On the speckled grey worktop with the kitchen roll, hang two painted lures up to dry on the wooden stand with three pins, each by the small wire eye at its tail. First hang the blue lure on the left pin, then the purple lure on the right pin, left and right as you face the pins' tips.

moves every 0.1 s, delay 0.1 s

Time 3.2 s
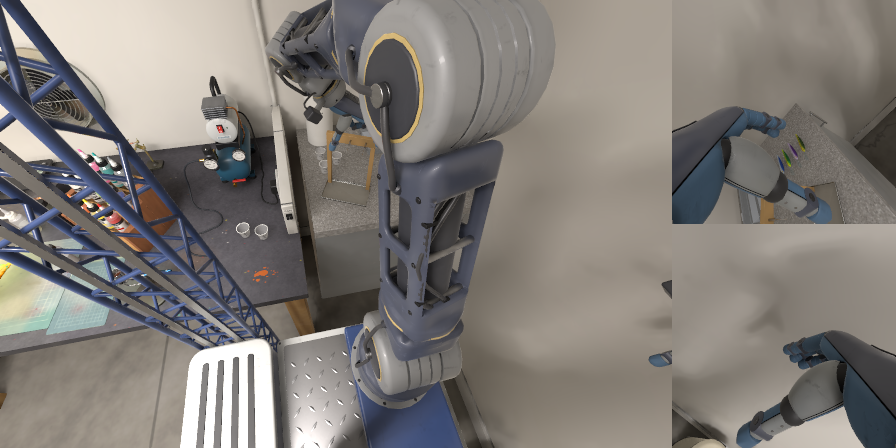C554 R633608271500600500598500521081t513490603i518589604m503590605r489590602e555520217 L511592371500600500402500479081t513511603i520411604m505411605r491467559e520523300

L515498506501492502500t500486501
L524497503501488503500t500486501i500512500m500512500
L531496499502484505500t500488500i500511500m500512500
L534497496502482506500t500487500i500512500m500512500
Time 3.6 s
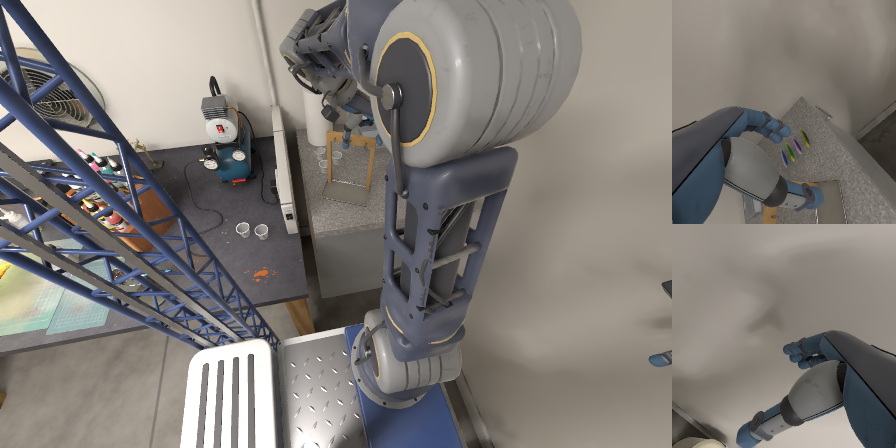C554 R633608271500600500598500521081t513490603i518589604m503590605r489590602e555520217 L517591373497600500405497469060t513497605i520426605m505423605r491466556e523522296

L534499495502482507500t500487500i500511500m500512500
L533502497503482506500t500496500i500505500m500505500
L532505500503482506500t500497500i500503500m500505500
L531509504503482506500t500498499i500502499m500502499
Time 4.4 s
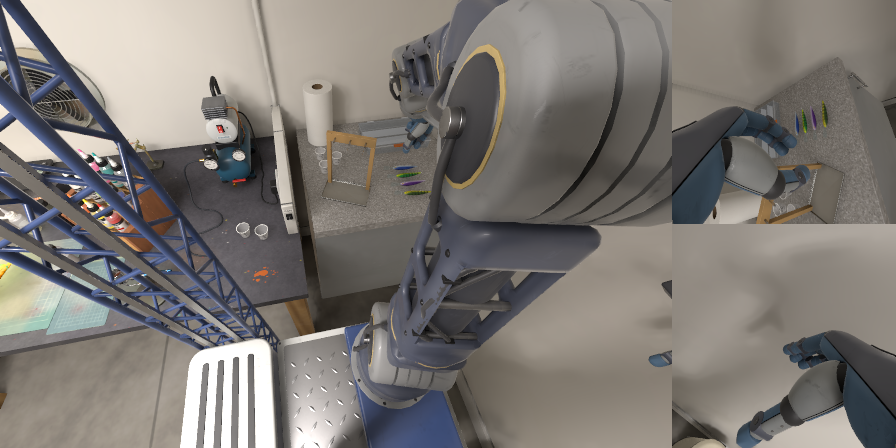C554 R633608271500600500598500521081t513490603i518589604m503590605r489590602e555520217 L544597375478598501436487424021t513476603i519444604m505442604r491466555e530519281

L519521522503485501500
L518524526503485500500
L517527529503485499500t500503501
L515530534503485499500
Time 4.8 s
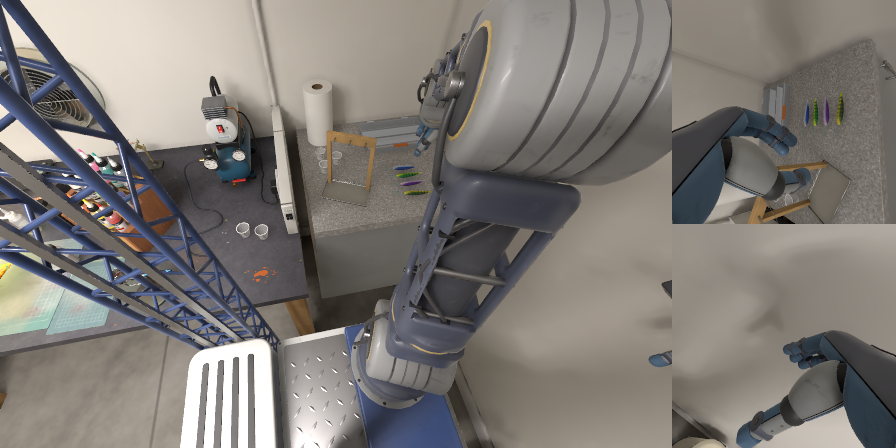C554 R633608271500600500598500521081t513490603i518589604m503590605r489590602e555520217 L553606385476597500455489412026t512480604i520441605m505441605r491466555e534521293

L514533538503485498500
L512534540503485497500
L510535541503486497500
L508535541503487496500
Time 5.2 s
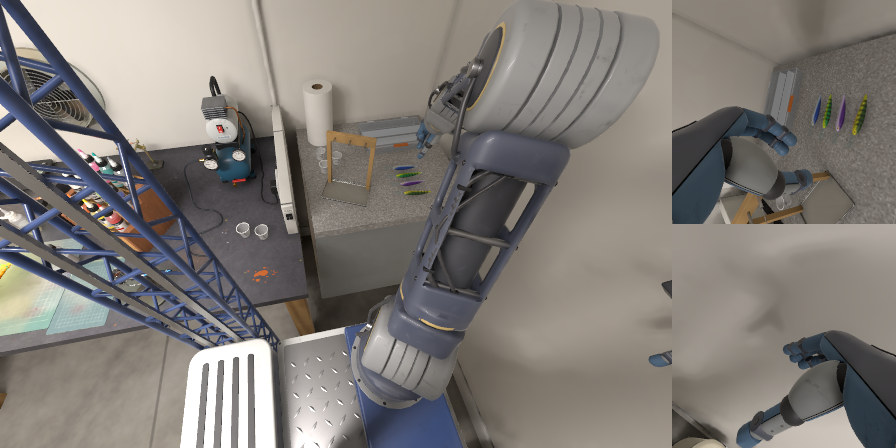C554 R633608271500600500598500521081t513490603i518589604m503590605r489590602e555520217 L559620401478598499475493404028t513481605i520441605m505441605r491466556e545528311

L507535541502488496500
L505535541502489495500
L504535541502489495500
L503536541501489495500
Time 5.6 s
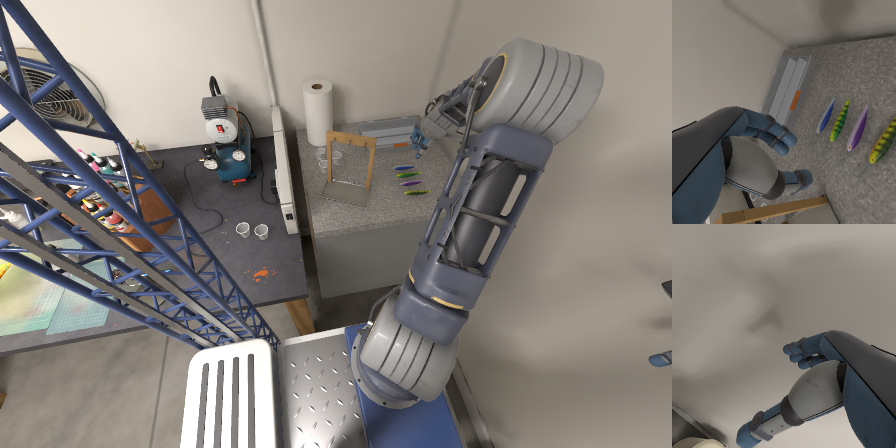C554 R632608271500600500598500521081t513490603i518589604m503590605r489590602e555520217 L563636419484599498492497400028t513481605i520441605m505441605r491466556e556542328

L503537541501490494500
L502538540501490494500
L502538538501490494500
L502538534501490494500
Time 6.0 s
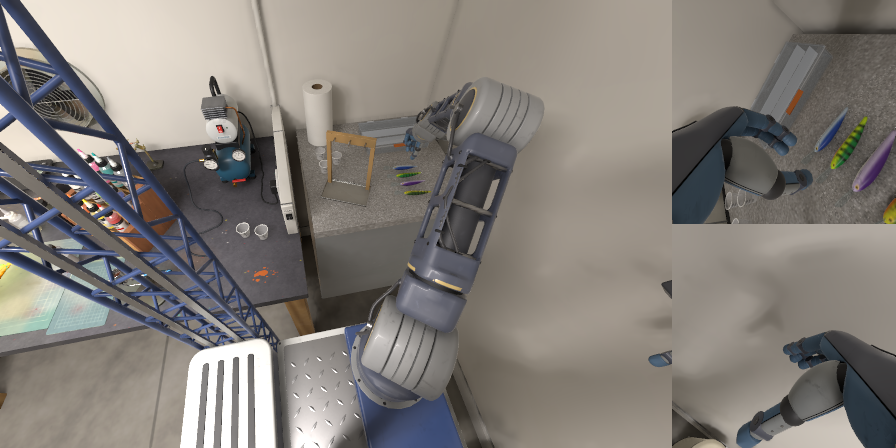C554 R632608271500600500598500521081t513490603i518589604m503590605r489590602e555520217 L564650435492600497506498400028t513481605i520441605m505441605r491466556e559561344

L500536529501490495500
L500529519500492497500
L499521510500494498500
L499510504
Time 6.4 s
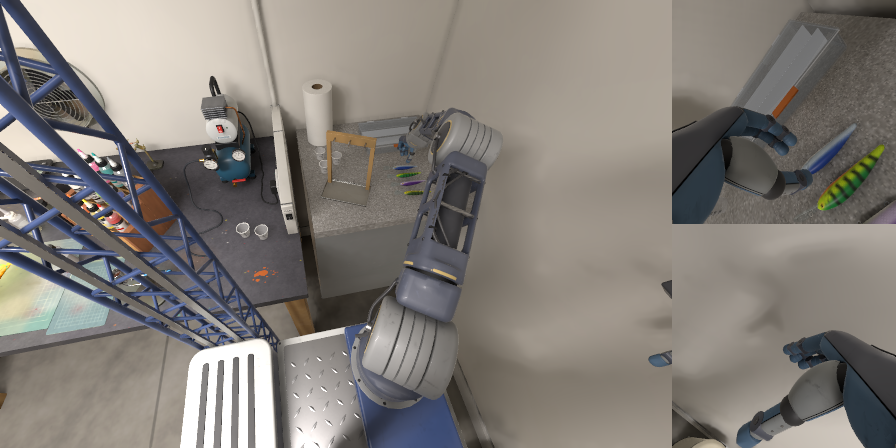C554 R632608271500600500598500521081t513490603i518589604m503590605r489590602e555520216 L565667449500600497521497402028t513481605i520441605m505441605r491466556e560581354

hold
hold
hold
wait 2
L499497499
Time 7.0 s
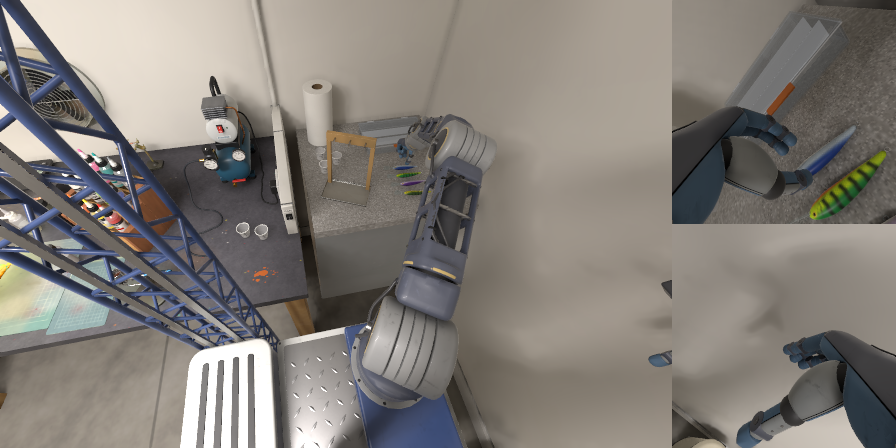C554 R632608271500600500598500521081t513490603i518589604m503590605r489590602e555520217 L565670450501600497524497403028t513481605i520441605m505441605r491466556e560585355

hold
hold
hold
L494508501500502500500
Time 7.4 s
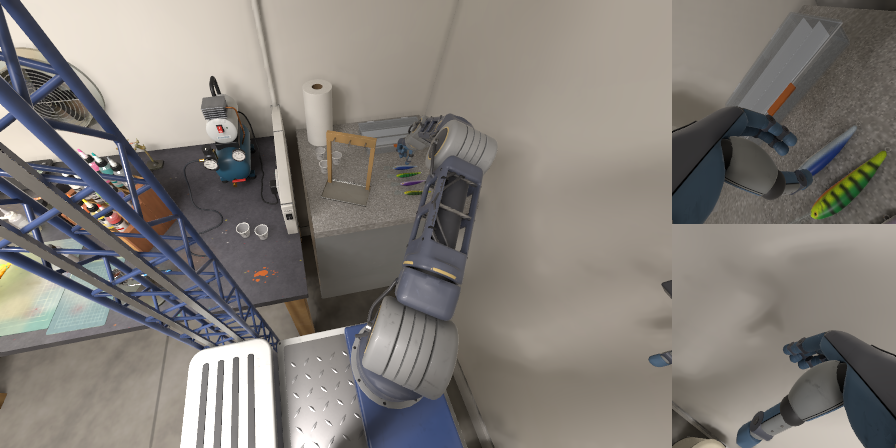C554 R632608271500600500598500521081t513490603i518589604m503590605r489590602e555520217 L565670450501600497524497403028t513481605i520441605m505441605r491466556e560584354

L490517503500505500500
L491522502500504500500
L496521501500503499500
L498517500
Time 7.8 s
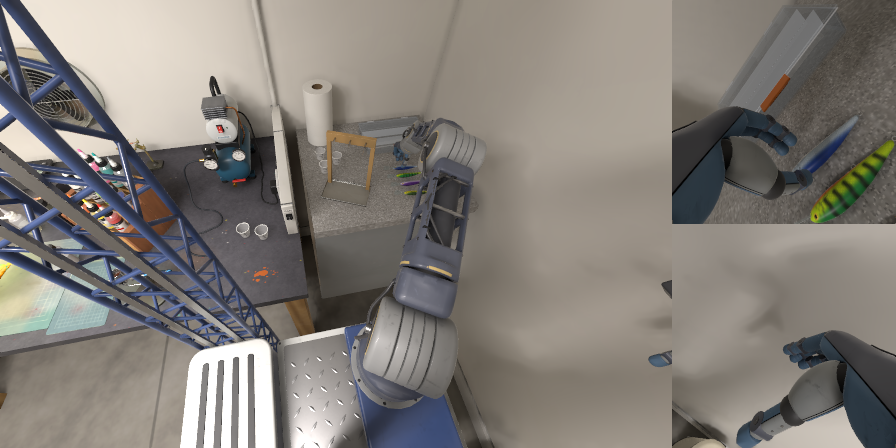C554 R632608271500600500598500521081t513490603i518589604m503590605r489590602e555520217 L563676451500600497519497402028t513481605i520441605m505441605r491466556e557588357

L499512500
L500506499
hold
Li500499501
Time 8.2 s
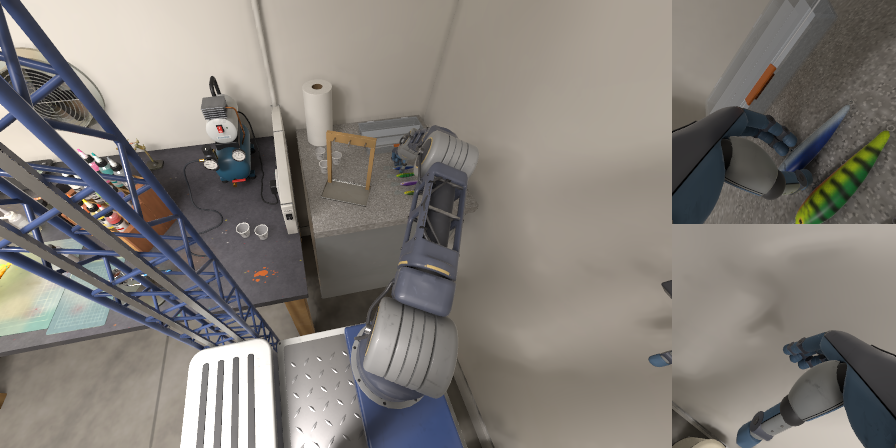C554 R632608271500600500598500521081t513490603i518589604m503590605r489590602e555520217 L562682452501600497518497402027t513481605i520441605m505441605r491466556e556592358

Lm500499501
Lt500494500i500504501m500504501
Li500505500
Lt500494500i500506500m500505500
L499502498t500500499m500506500
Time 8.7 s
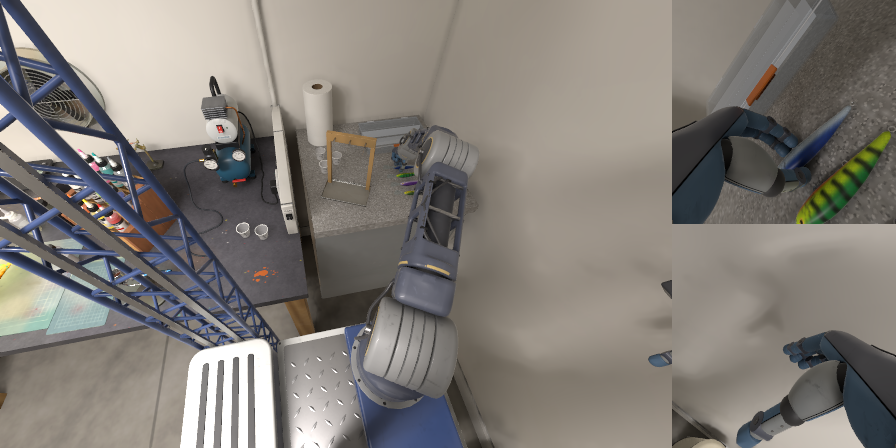C554 R632608271500600500598500521081t513490603i518589604m503590605r489590602e555520217 L562681452501600498518497402022t513477605i520443606m505444606r491466556e556592358

Lt500501500i499502500m500504500
Lt501494499i499504499m500502499r500500499
L499500497t501490498r500500497
L499491497
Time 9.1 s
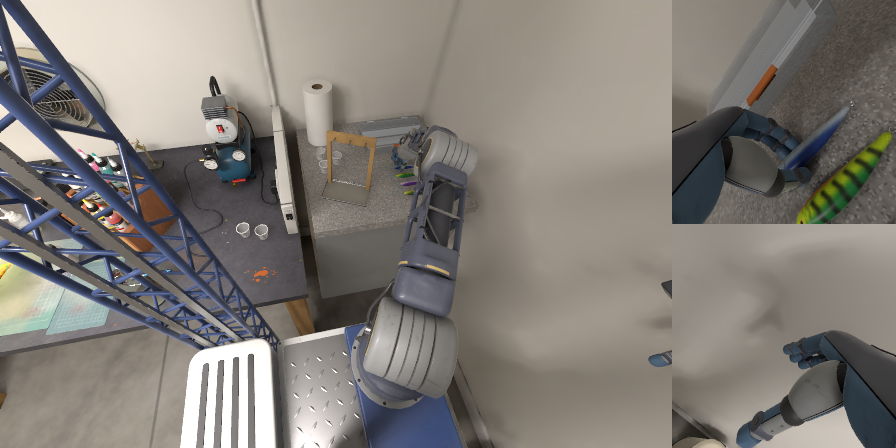C554 R633608271500600500598500521081t513490603i518589604m503590605r489590602e555520217 L562681452501600498518497402019t513478605i520446606m505447606r491466555e556592358

L499481498i500504499m500503498r500500498
L499476499m500504498r500500498e496483497
L499479500r500500498e496486497
L499487500r500500498e498493499
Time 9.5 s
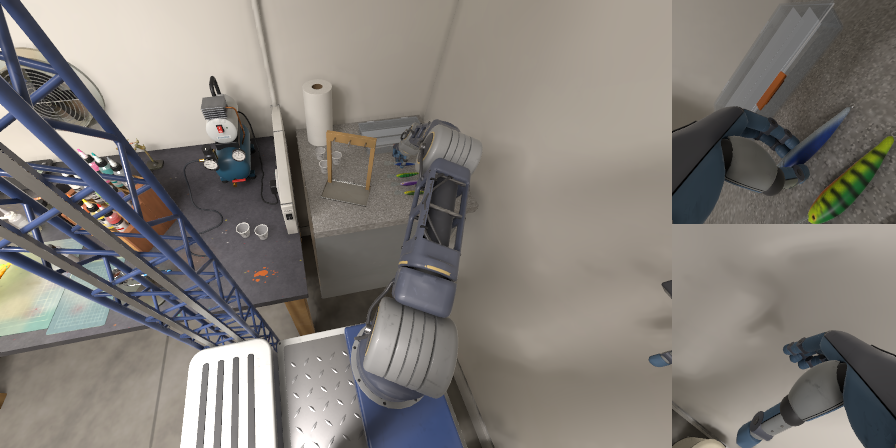C554 R632608271500600500598500521081t513490603i518589604m503590605r489590602e555520217 L562676451501600497518497402017t513475604i521446606m505446605r491466552e556587357

Le500497498
Lt500493499r500499498
L499499499
hold
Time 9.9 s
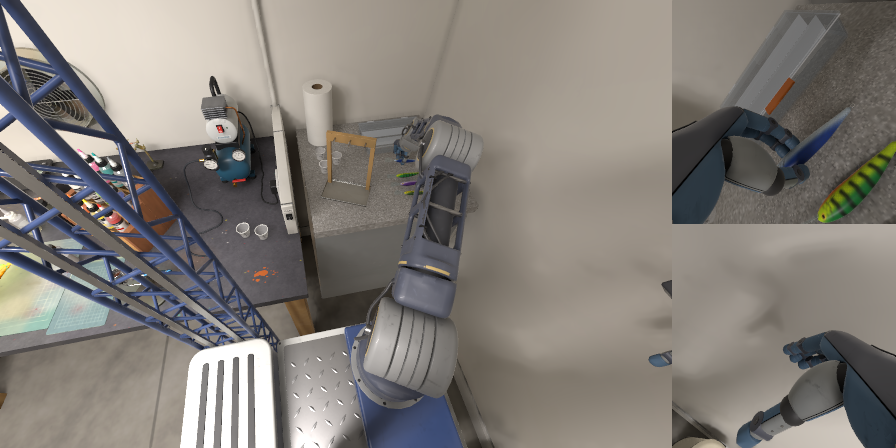C554 R632608271500600500598500521081t513490603i518589604m503590605r489590602e555520217 L562673452501600497518497402017t513475604i521446606m505446605r491466550e555585356

hold
hold
L499500499
hold
L499499499
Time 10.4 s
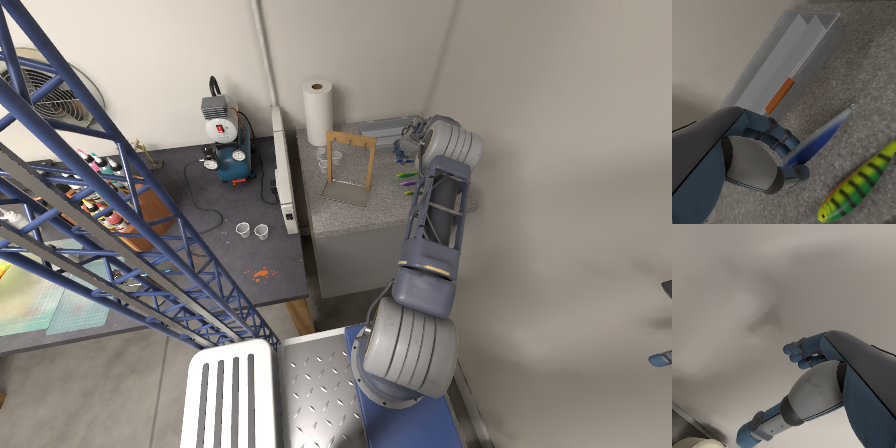C554 R632608271500600500598500521081t513490603i518589604m503590605r489590602e555520217 L562673452501600497518497402017t513476605i521446606m505446605r491465549e555586357

hold
hold
L499494497503498498500
L499490493507495495500
L500487487510492493500
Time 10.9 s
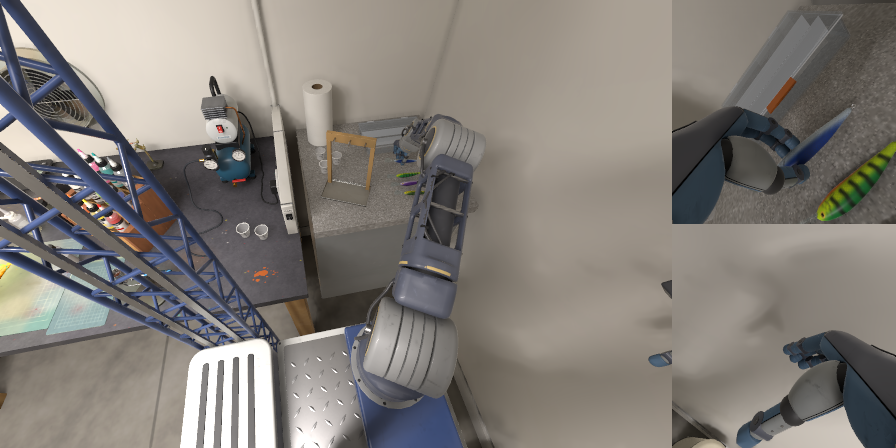C554 R632608271500600500598500521081t513490603i518589604m503590605r489590602e555520217 L562672451503600500520499402017t513476605i521446606m505446605r491465549e556584356

L500488480511490492500
L498488475513489491500
L495489472513489491500
L492491470513489491500
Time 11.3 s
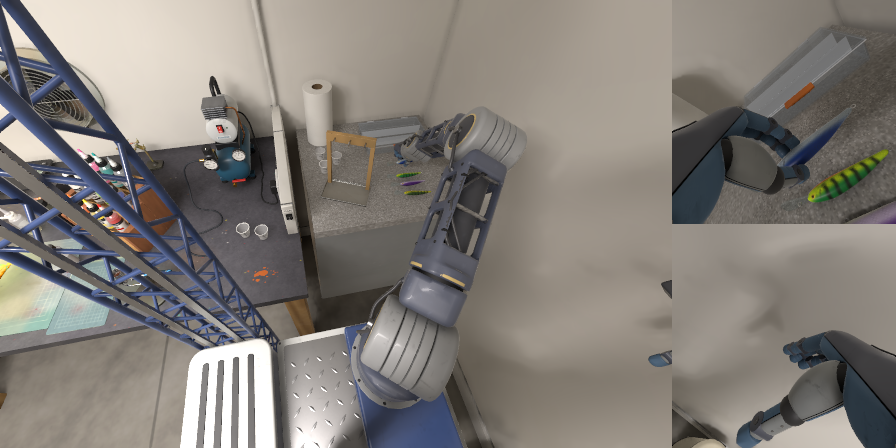C554 R632608271500600500598500521081t513490603i518589604m503590605r489590602e555520217 L562667443514597519535513407017t513476605i521446606m505446605r491465549e565574348

L490492469514489491500
L488493469514489491500
L486493469514490491500e522499483
L483494469514490491500e517500487
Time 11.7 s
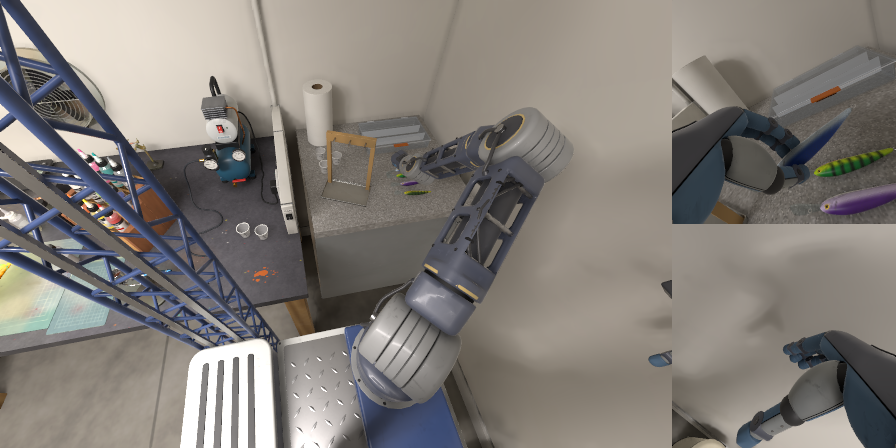C554 R632608271500600500598500521081t513490603i518589604m503590605r489590602e555520217 L558664431522589540552525418017t513476605i521446606m505446605r491465549e576570339

L481495468514491491500e511500491
L478495469514491490500
L476496470514491490500
L473496472514491490500
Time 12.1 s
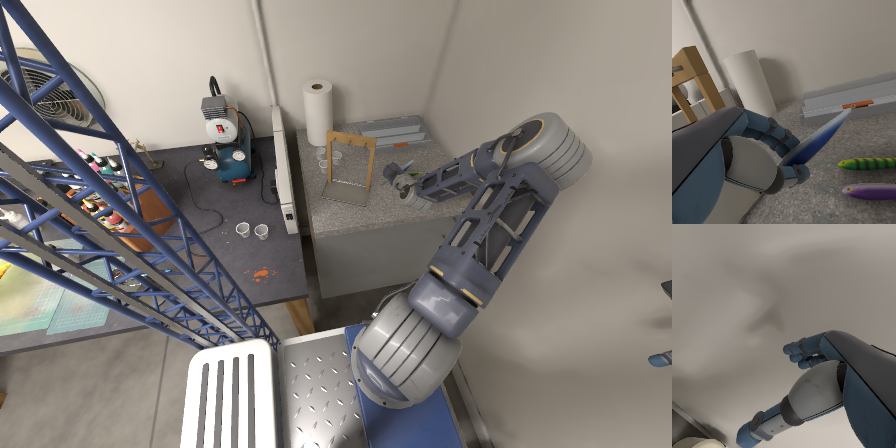C554 R632608271500600500598500521081t513490603i518589604m503590605r489590602e555520217 L551661418526575561566532432017t513476605i521446606m505446605r491465549e581569335

L471496474514492489500
L469496475514493488500
L466495477514493488500
L464495480514493488500
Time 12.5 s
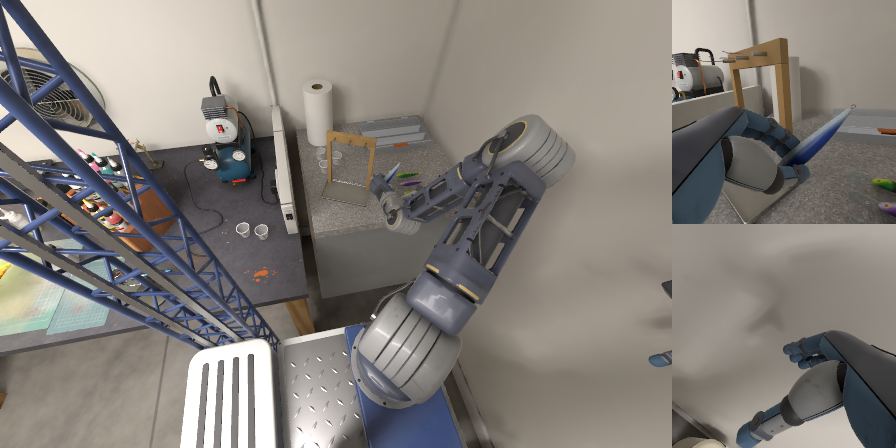C554 R632608271500600500598500521081t513490603i518589604m503590605r489590602e555520217 L538659408528556578579533448017t513476605i521446606m505446605r491465549e579573339

L462495483514493488500
L460495485514493488500e482520520
L458494488514493488500
L457494493513493487500
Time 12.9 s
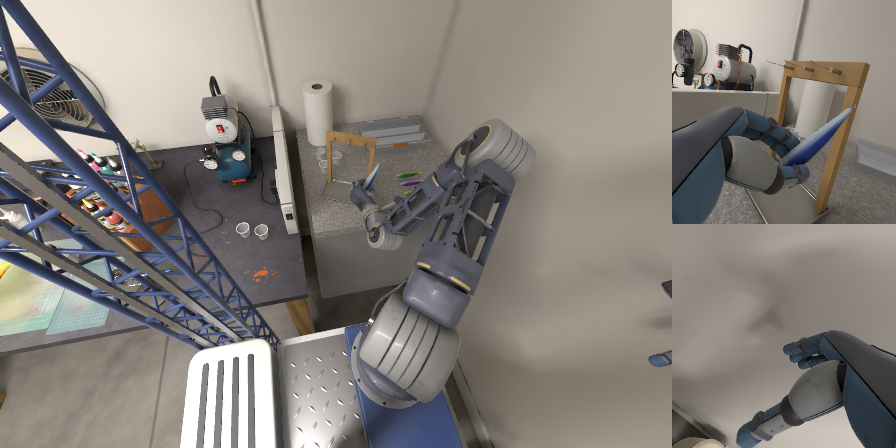C554 R632608271500600500598500521081t513490603i518589604m503590605r489590602e555520217 L522656401527533590589528463017t513476605i521446606m505446605r491465549e572580347

L456493497513494486500
L456493501513494487500
L458493505513494487500
L463493511512494487500
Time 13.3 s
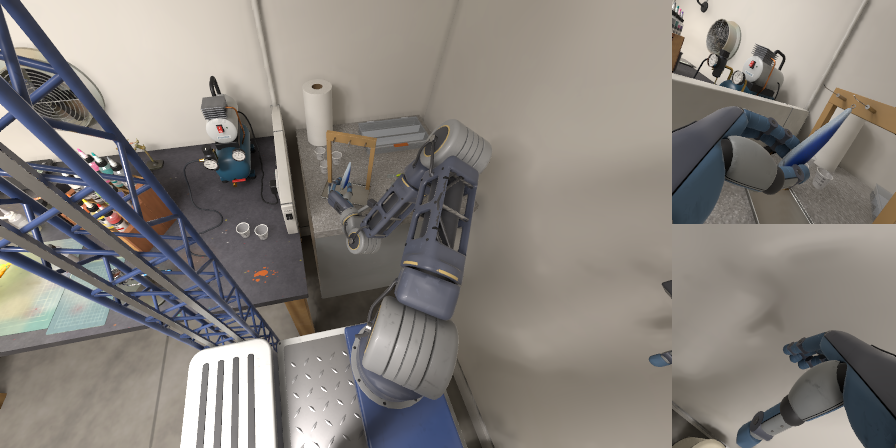C554 R633608271500600500598500521081t513490603i518589604m503590605r489590602e555520217 L504653400523510597596516476017t513476605i521446606m505446605r491465549e558585355

L469493514511494488500
L481495513509495491500
L491497510506496494500
hold
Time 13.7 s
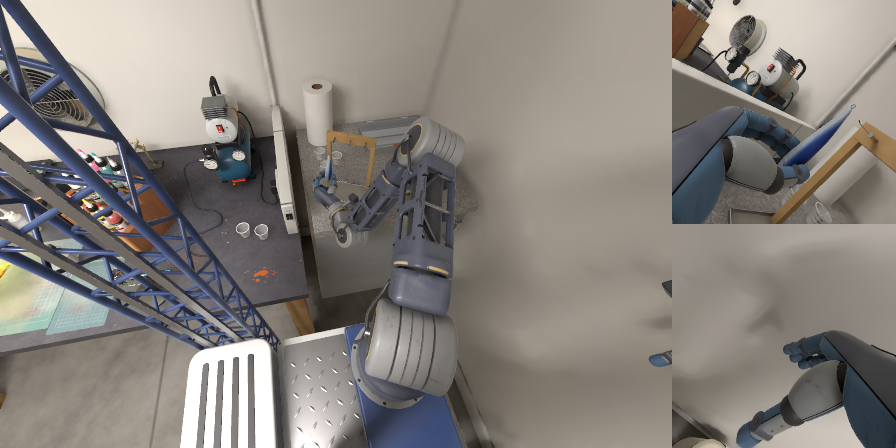C554 R633608271500600500598500521081t513490603i518589604m503590605r489590602e555520217 L493650405516493598599505484017t513476605i521446606m505446605r491465549e547586359

hold
hold
L499499500500500499500t501493498r500501501
hold
L499499499500500500500
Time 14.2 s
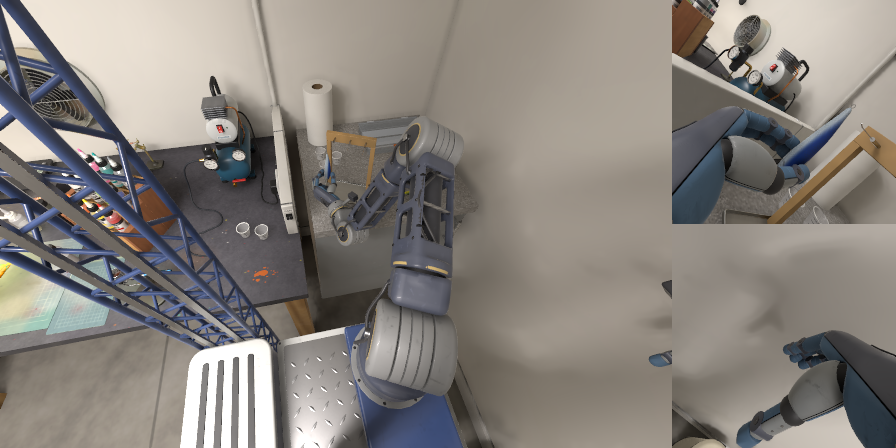C554 R633608271500600500598500521081t513490603i518589604m503590605r489590602e555520217 L492650407514491599599502486017t513475605i521446606m505446605r491466549e546585359

Lm500503499
Lr500501501
hold
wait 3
L501500504
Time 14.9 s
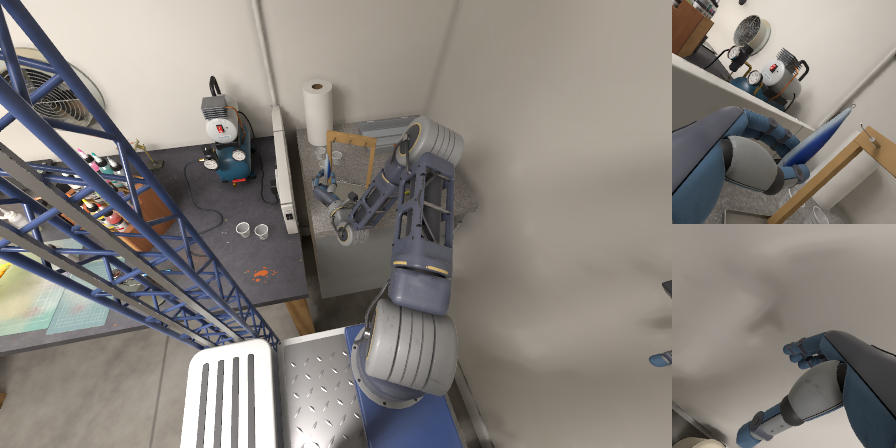C554 R633608271500600500598500521081t513490603i518589604m503590605r489590602e555520217 L493650407514491599599502486017t513475605i521446606m505445605r491467551e546585359

L503501508
L503501509
L502501507
L501500506
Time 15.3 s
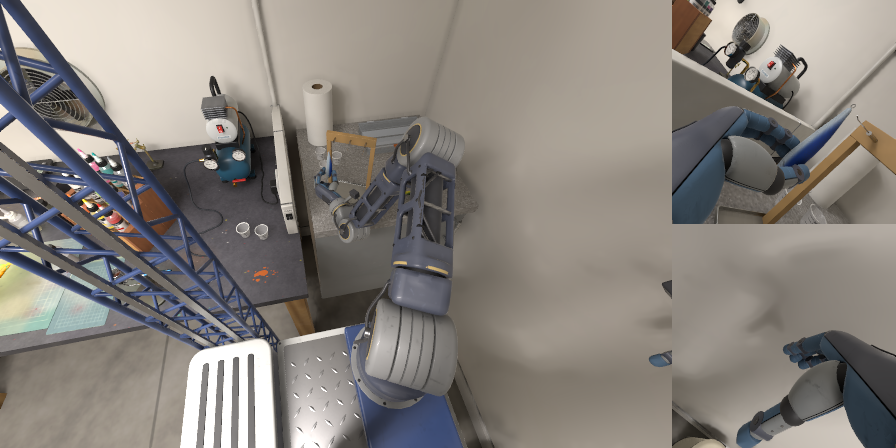C554 R633608271500600500598500521081t513490603i518589604m503590605r489590602e555520217 L494651410514491599599503486017t513475605i521446606m505445605r491467551e547585359

L501500505
hold
L500500500
hold
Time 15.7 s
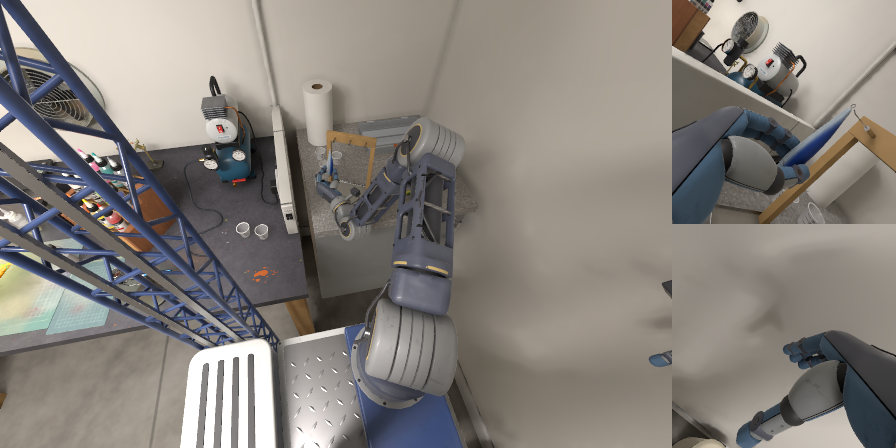C554 R633608271500600500598500521081t513490603i518589604m503590605r489590602e555520217 L494651412514491599599502486017t513475605i521446606m505445605r491467551e547586359

hold
L499499501
L499499502
L500500503
L500500503
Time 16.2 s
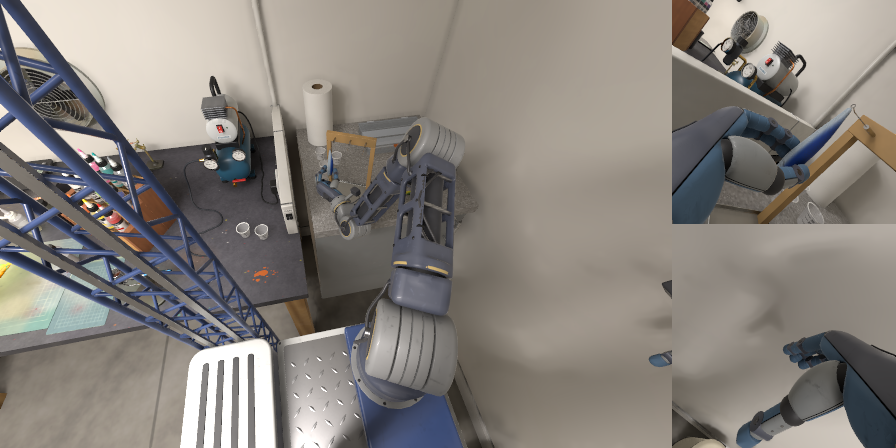C554 R633608271500600500598500521081t513490603i518589604m503590605r489590602e555520217 L494651413514491599599503486017t513475605i521446606m505445605r491467551e547586359

L500500503
L500500504
L501500505
L501500506
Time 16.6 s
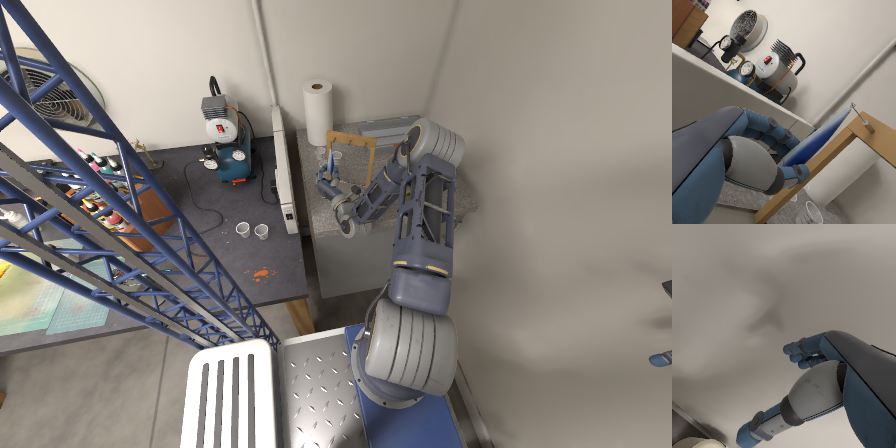C554 R633608271500600500598500521081t513490603i518589604m503590605r489590602e555520217 L495652415514491599599503486017t513475605i521446606m505445605r491467551e547586359

L501500506
L500500505
L500499503
L500499502
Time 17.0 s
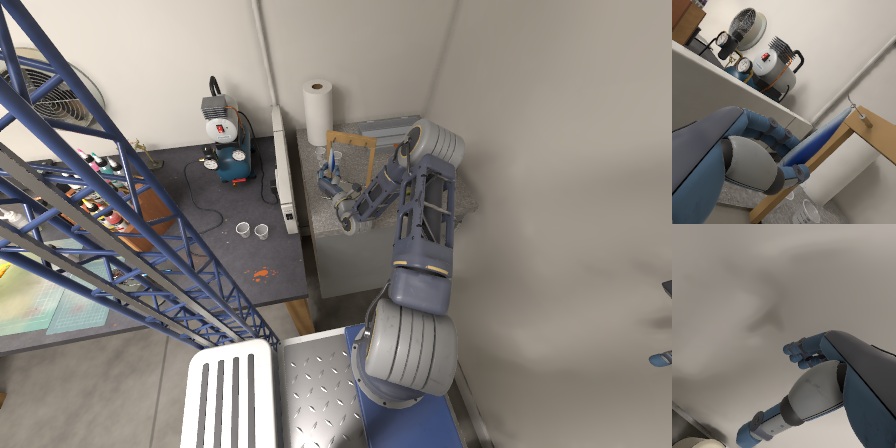C554 R633608271500600500598500521081t513490603i518589604m503590605r489590602e555520217 L496652417514491599599502486017t513475605i521446606m505445605r491467551e547587359

hold
hold
hold
Lt500497499i500502499m500502499
Lt500501500i500501500m500501500
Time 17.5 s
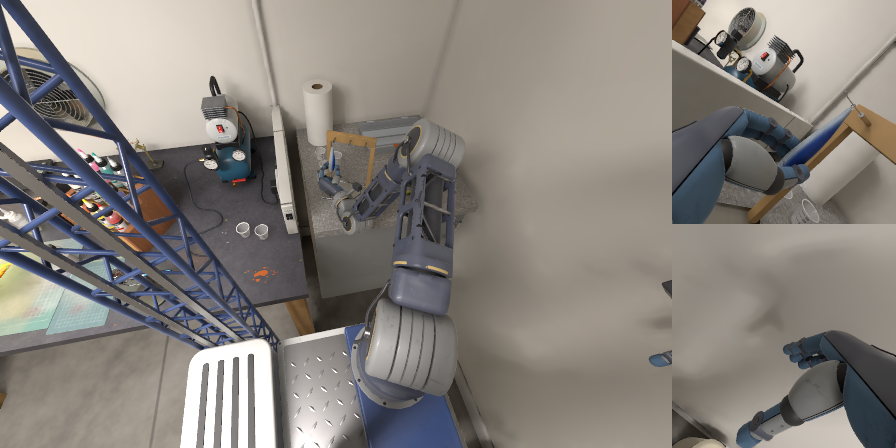C554 R633608271500600500598500521081t513490603i518589604m503590605r489590602e555520217 L496652418514491599599502486017t513475605i521446606m505445605r491467551e547587359

Lt500502500i500498500m500498500
Lt500504500i500495500m500495500
Lt500505500i500493500m500494500r500500501
Lt500503500i499495500m500497500r500500503
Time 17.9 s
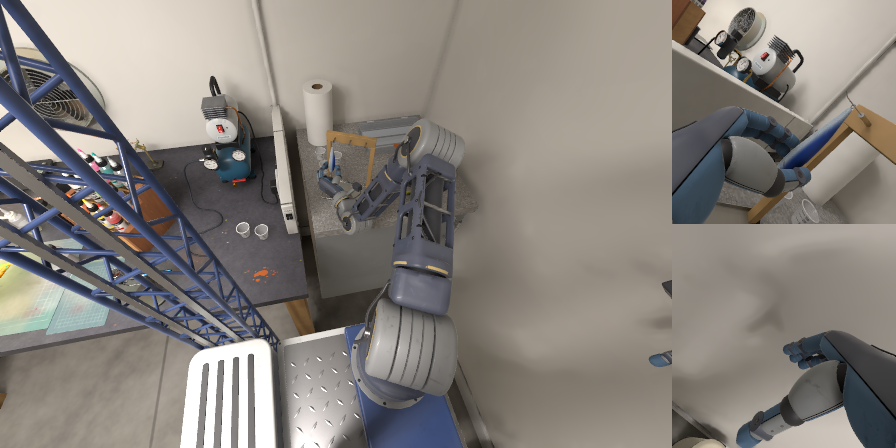C554 R633608271500600500598500521081t513490603i518589604m503590605r489590602e555520217 L496652418514491599599502486022t512478605i521444606m506443605r491467551e547587359

Li499498500r500500504
Li499501500
L498499493r500499502
L496500481
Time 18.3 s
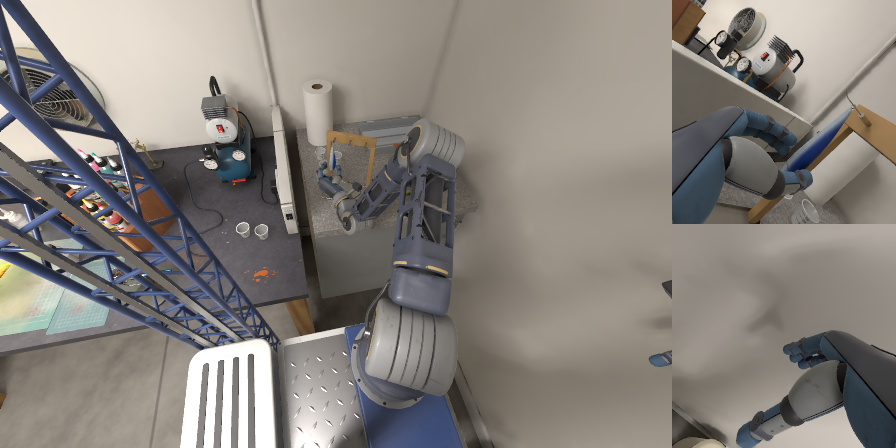C554 R633608271500600500598500521081t513490603i518589604m503590605r489590602e555520217 L496652417514491599599502486029t512481605i520440606m506440605r491467555e547587359

L498501474497502502500
L504501474492505506500
L512500479488507509500
L519500485487508511500e522494492
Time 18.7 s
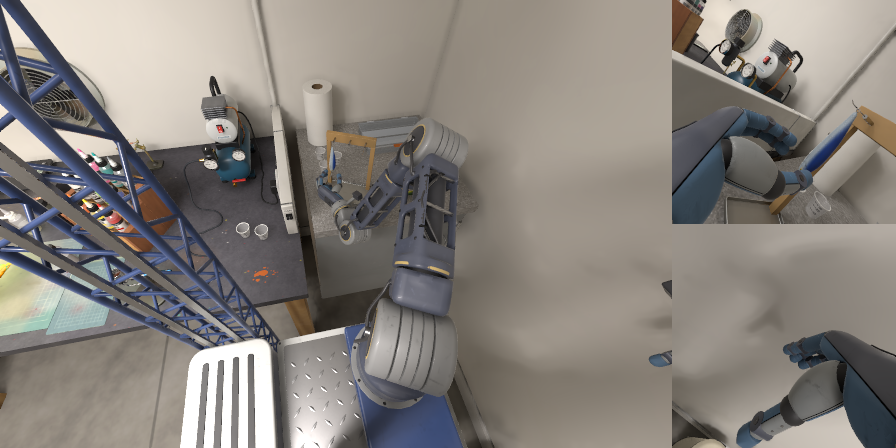C554 R633608271500600500598500521081t513490603i518589604m503590605r489590602e555520217 L497653408519500598598507481029t512481605i520441606m506440605r491466555e549586358

L525501489486509511500
L528502492486509511500
L529502495487509510500
L531503497487509510500
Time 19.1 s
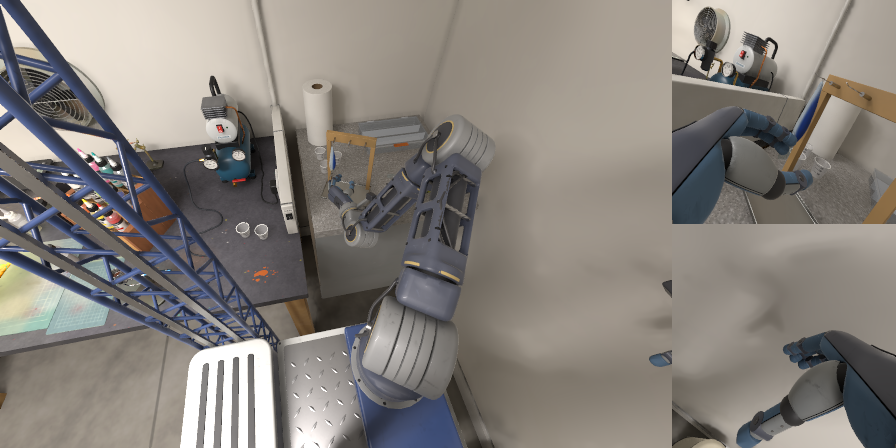C554 R633607271500600500598500521081t513490603i518589604m503590605r489590602e555520217 L509654404529524593593517466029t512481605i520441606m506440605r491466555e558582354

L532502499486509511500
L532503500486509511500
L532503503486509511500
L532503504486508511500
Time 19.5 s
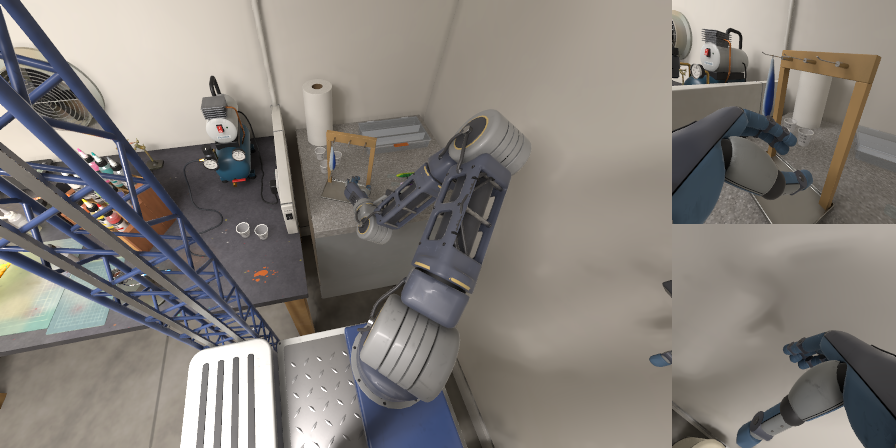C554 R633608271500600500598500521081t513490603i518589604m503590605r489590602e555520217 L523657403535547581584522451029t512481605i520441606m506440605r491466555e568576348

L532502506487508511500e521485479
L531503508487509511500e519487480
L531503510486509511500
L530503511486509511500
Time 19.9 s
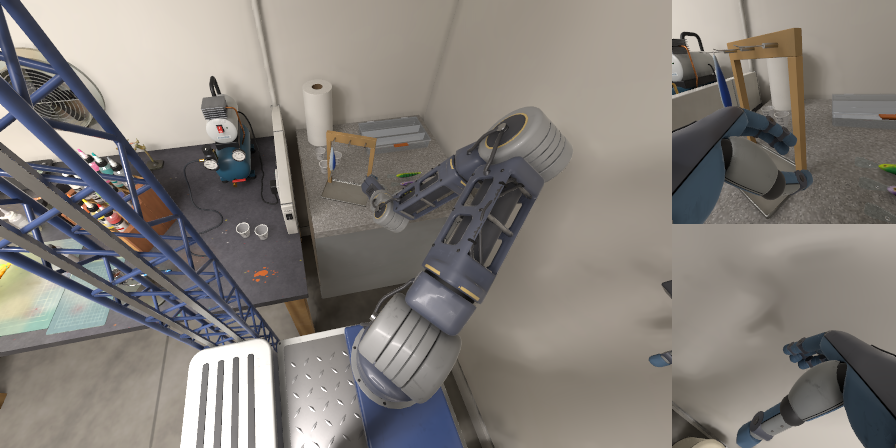C554 R632608271500600500598500521081t513490603i518589604m503590605r489590602e555520217 L535659406536565567575524438029t512481605i520441606m506440605r491466555e576569339

L529503513487509511500
L528503515487509511500
L527503516487509511500
L526503517487509511500
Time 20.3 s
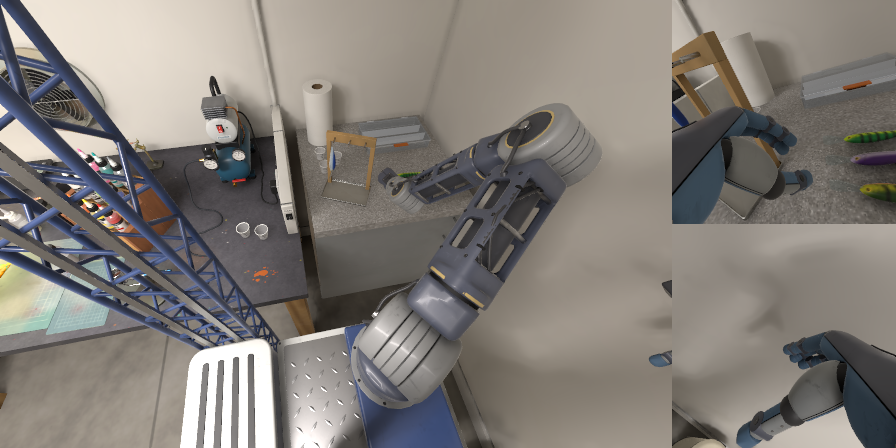C554 R632608271500600500598500521081t513490603i518589604m503590605r489590602e555520217 L548661411531582547562521424029t512481605i520441606m506440605r491466555e580565333

L525504518486509511500
L524504520486508511500
L521504521487508512500
L519505521487509512500
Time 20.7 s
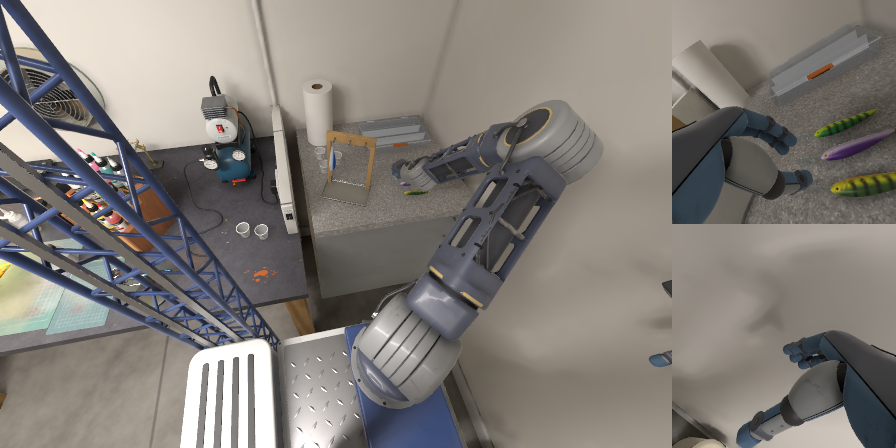C554 R632608271500600500598500521081t513490603i518589604m503590605r489590602e555520217 L559664418522594526548513413029t512481605i520441606m506440605r491466555e579563333

L517507520487509511500
L513509519487508510500
L509510514489506509500
L504508508493504506500
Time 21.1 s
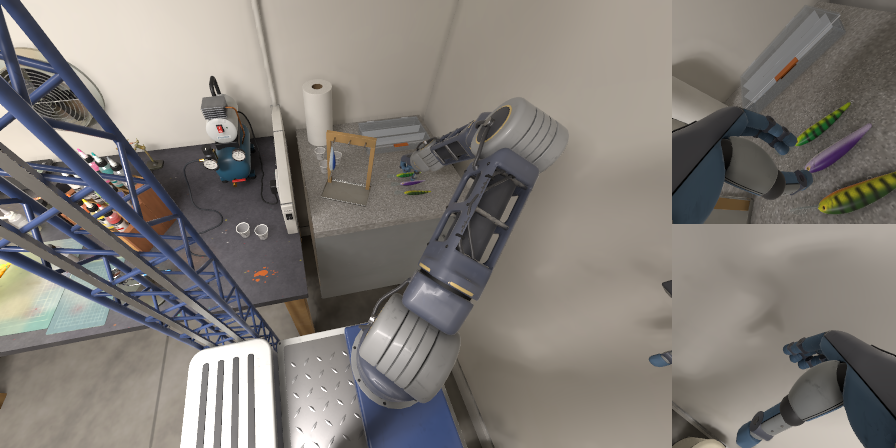C554 R632608271500600500598500521081t513490603i518589604m503590605r489590602e554520217 L566668428506600503534501406029t512481605i520441606m506440605r491466555e572566340

L502506503496503503500
L500502501498501501500
L500500499
hold
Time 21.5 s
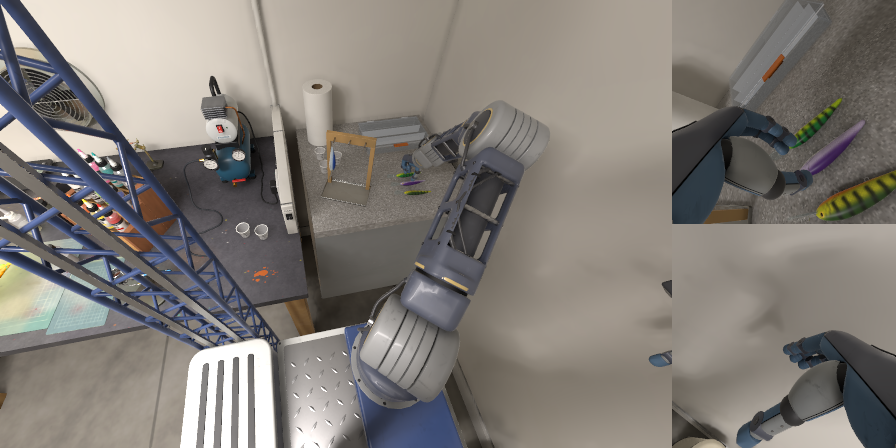C554 R632608271500600500598500521081t513490603i518589604m503590605r489590602e555520217 L567670429501600497531497405029t512481605i520441606m506440605r491466555e569569344

hold
L499508501500503500500
L499517503500505500500
L498522503500504500500
L499521502
